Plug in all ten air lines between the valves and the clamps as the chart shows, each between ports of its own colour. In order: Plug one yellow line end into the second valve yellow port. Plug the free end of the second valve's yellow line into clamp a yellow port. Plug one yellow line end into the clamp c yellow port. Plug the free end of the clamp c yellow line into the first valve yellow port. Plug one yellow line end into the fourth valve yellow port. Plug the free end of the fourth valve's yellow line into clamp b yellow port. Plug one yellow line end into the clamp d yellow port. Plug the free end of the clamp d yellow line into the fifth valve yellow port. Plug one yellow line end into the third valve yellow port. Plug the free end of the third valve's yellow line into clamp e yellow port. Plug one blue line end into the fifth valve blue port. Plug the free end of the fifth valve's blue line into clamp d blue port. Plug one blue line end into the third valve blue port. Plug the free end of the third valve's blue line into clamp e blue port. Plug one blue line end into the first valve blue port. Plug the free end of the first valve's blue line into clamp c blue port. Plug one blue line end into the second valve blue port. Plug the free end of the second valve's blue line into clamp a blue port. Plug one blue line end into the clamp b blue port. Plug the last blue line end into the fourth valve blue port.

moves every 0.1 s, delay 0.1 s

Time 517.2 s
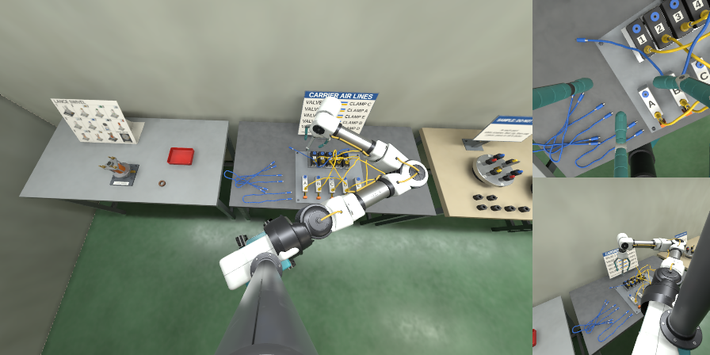C568 R557712384498600507543507410066t500453700i544526700m482510699e623652315 E472569

R497504515506502500500
R495506520508502500500
R495507525510503500500
R494507529512503501500
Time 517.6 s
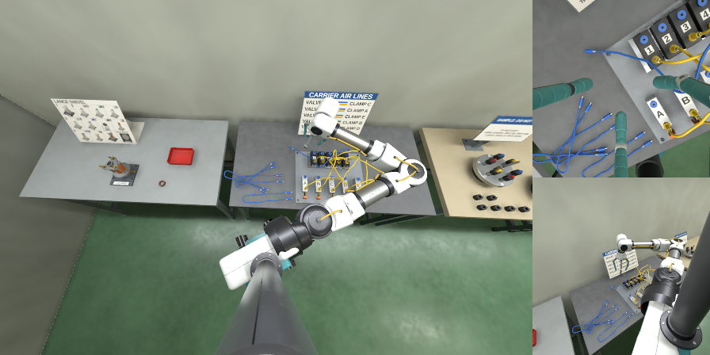C568 R556714390498599513541513410066t500453700i544526700m482510699e622652316 E472569

R492508533514502501500
R490509535516501502500
R487509538518500502500
R484509539519499503500
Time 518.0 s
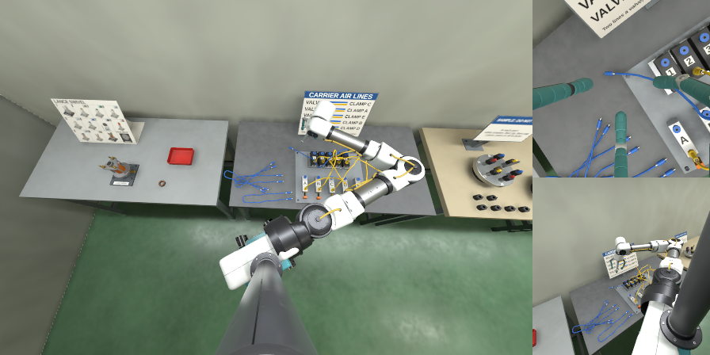C568 R553718405497595531539530413066t500453700i544526700m482510699e621652318 E472569

R481509538519496503500
R476509536520494504500
R470509532520491504500
R463510527520488505500
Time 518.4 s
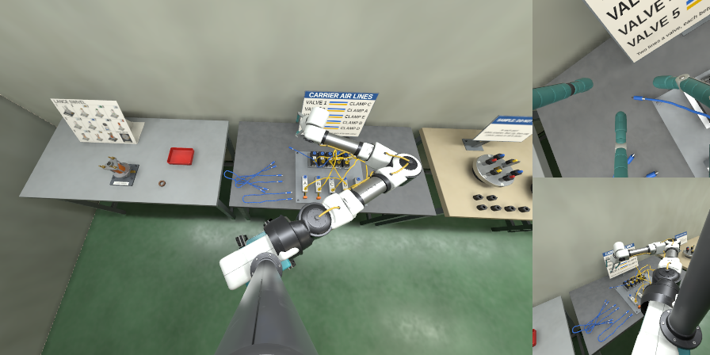C568 R546721418492587549541548422066t500453700i545526700m482510699e620652320 E472569

R459511519519487507500
R465509511517492511500
R478505504513501516500
R491500498508508520500
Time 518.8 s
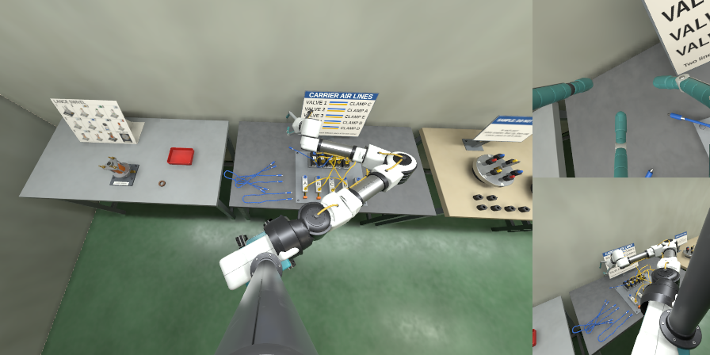C568 R532723426477572566542568440066t500453700i545526700m482510699e619654322 E472569

R499498494504512523500
R503496491501513524500
R506497489499514524500
R510495488497515524500
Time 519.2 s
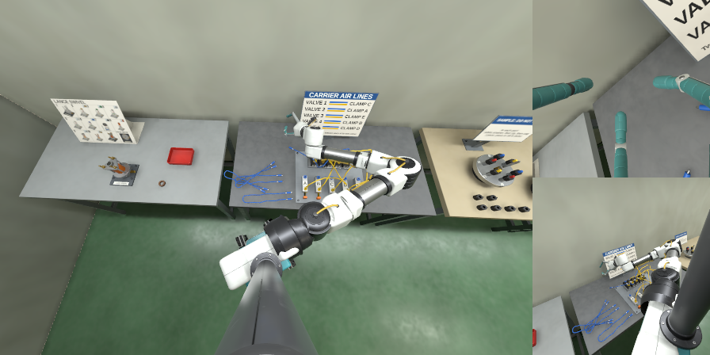C568 R532722425469563572512577438066t500453700i545526700m482510699e622653316 E472569

R512494488496516524500
R514493487495517525500
R511484490497513525500
R500460501506498518500
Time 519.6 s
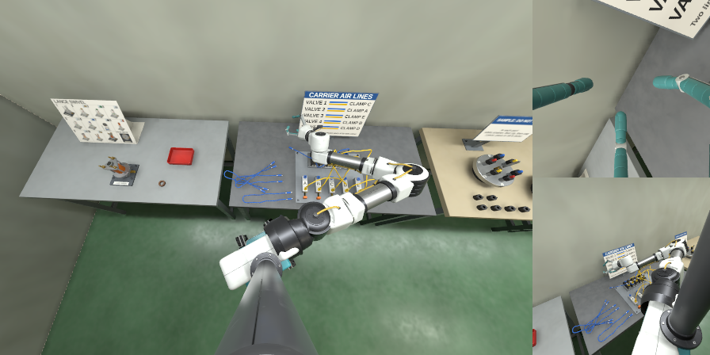C568 R536720421466557575478573435066t500453700i545526700m482510699e625652308 E472569

R488436511517481506500
R483423514526468493500
R486427508529465485500
R494438500528465480500e502480492
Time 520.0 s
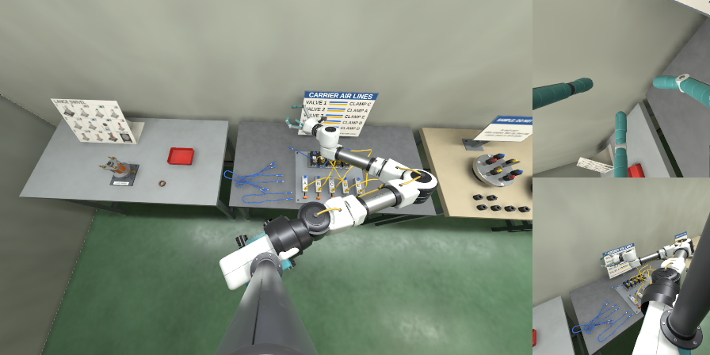C568 R531696425444539573495586450066t500453700i545526700m482510699e627648303 E472569

R504452494526468477500e503498491
R515469490522471473500e505512489
R525483489518474471500e504522490
R528495488512477472500e502519495
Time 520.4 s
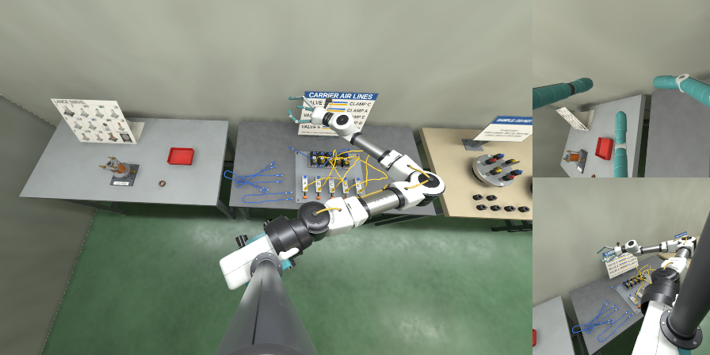C568 R532684423432537563530593478066t500453700i545526700m482510699e628647301 E472569

R517512485502479475500e498513507
R498533481489482478500e493508524
R482550479478487479500e487504540
R479558480472492478500e482501548
